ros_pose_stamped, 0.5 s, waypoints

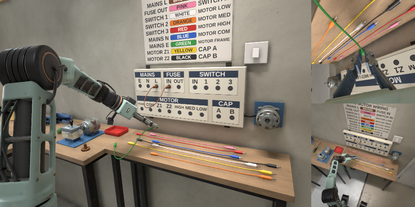R 619 100 114, 64 -43 -64, 56 83 0, 11. Base. Camera -86 -352 412, 83 50 -23, 50 -86 -6
pose: {position: {x: 0.6194, y: 0.1002, z: 0.1135}, orientation: {x: 0.263, y: 0.867, z: -0.124, w: 0.404}}
gripper: {position: 0.0106}
base: {forward: 0.0000, left: 0.0000, turn_left: 0.000}

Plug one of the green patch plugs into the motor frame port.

pose: {position: {x: 0.6803, y: 0.2109, z: 0.1433}, orientation: {x: 0.066, y: 0.904, z: -0.028, w: 0.423}}
gripper: {position: 0.0055}
base: {forward: 0.0001, left: 0.0000, turn_left: 0.000}
